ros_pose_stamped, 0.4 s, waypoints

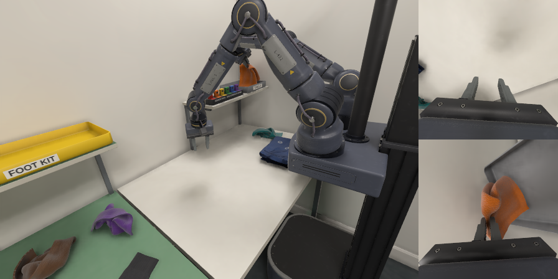R 662 -356 472, 8 -73 -68, 36 66 -66, 8. L 478 334 192, 20 -16 -97, 63 78 0, 44. Base. Camera -83 854 563, 64 -65 -41, -74 -66 -9
right_pose: {position: {x: 0.6617, y: -0.3560, z: 0.4720}, orientation: {x: 0.152, y: 0.904, z: -0.384, w: 0.106}}
right_gripper: {position: 0.0081}
left_pose: {position: {x: 0.4780, y: 0.3339, z: 0.1925}, orientation: {x: 0.331, y: 0.935, z: -0.044, w: 0.121}}
left_gripper: {position: 0.0444}
base: {forward: 0.0000, left: 0.0000, turn_left: 0.000}

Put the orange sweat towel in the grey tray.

right_pose: {position: {x: 0.6623, y: -0.3690, z: 0.4602}, orientation: {x: 0.203, y: 0.894, z: -0.390, w: 0.082}}
right_gripper: {position: 0.0049}
left_pose: {position: {x: 0.4779, y: 0.3339, z: 0.1925}, orientation: {x: 0.331, y: 0.935, z: -0.044, w: 0.120}}
base: {forward: 0.0001, left: -0.0001, turn_left: 0.000}
